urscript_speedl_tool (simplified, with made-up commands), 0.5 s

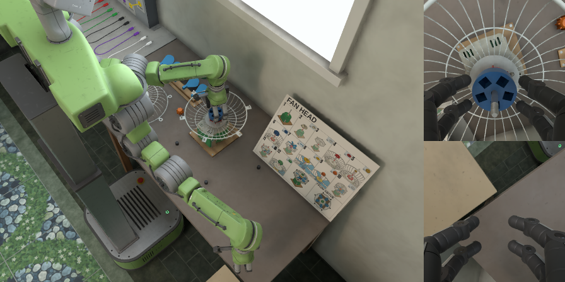R 95 1251 328, 0 100 1, -12 -1 99, 36, tips 19 -26 147, 18 26 146, -18 26 147, -18 -26 147. L 18 1180 888, 0 100 -1, -33 1 95, 59, tips 19 38 147, 18 -37 146, -18 -38 146, -18 38 146. Base. Camera 1350, 0 84 54, 100 0 0

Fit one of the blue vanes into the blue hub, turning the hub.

right: speedl(in_tool([0.000, 0.000, 0.000, 0.00, 0.00, 0.00]), a=5)
right: rq_move(182)
right: set_thumb([0.000, 0.000, 0.000])
right: set_index([0.000, 0.000, 0.000])
right: set_middle([0.000, 0.000, 0.000])
right: set_ring([0.000, 0.000, 0.000])
left: speedl(in_tool([0.010, 0.143, -0.124, -0.08, -0.19, -0.21]), a=5)
left: rq_move(134)
left: set_thumb([-0.002, 0.000, 0.000])
left: set_index([0.000, 0.000, 0.000])
left: set_middle([0.000, 0.000, 0.000])
left: set_ring([0.000, 0.000, 0.000])
set_base([0.000, 0.000, 0.000])
